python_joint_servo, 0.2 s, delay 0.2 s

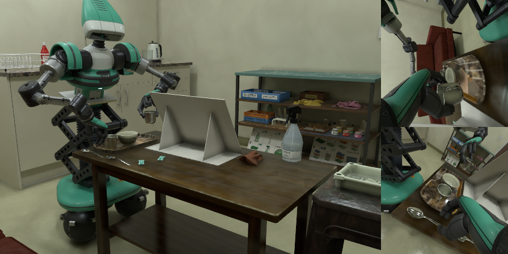R joints 52 56 -33 78 99 -93 -80, 499 -336 681, -15 -1 -99, -2 100 0, 22, tips 15 28 124, 24 65 125, 6 65 126, -10 40 66, -22 39 60. L joints 65 46 -60 111 98 -55 -102, 493 4 753, 49 -45 -74, 68 73 1, 50, tips 15 -11 125, 24 -77 125, 6 -76 125, -10 -42 56, -22 -42 51. Torso joints 119. Base. Camera 1784 -1238 1092, -62 75 -22, 77 63 0
right.servo_j([0.902, 0.973, -0.573, 1.358, 1.728, -1.625, -1.396])
right.gripper.move(0.022)
right.move_thumb(0.015, 0.028, 0.124)
right.move_index(0.024, 0.065, 0.125)
right.move_middle(0.006, 0.065, 0.126)
right.move_ring(-0.010, 0.040, 0.066)
right.move_little(-0.022, 0.039, 0.060)
left.servo_j([1.137, 0.806, -1.039, 1.937, 1.702, -0.968, -1.772])
left.gripper.move(0.050)
left.move_thumb(0.015, -0.011, 0.125)
left.move_index(0.024, -0.077, 0.125)
left.move_middle(0.006, -0.076, 0.125)
left.move_ring(-0.010, -0.042, 0.056)
left.move_little(-0.022, -0.042, 0.051)
torso.move(0.119)
base.move(0.000, 0.000, 0.000)

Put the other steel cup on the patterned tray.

right.move_index(0.024, 0.066, 0.125)
right.move_middle(0.006, 0.066, 0.125)
right.move_ring(-0.011, 0.040, 0.066)
left.servo_j([1.162, 0.602, -1.075, 1.630, 1.867, -1.273, -2.238])
left.gripper.move(0.035)
left.move_thumb(0.016, -0.029, 0.123)
left.move_index(0.023, -0.067, 0.124)
left.move_middle(0.006, -0.067, 0.123)
left.move_ring(-0.011, -0.042, 0.056)
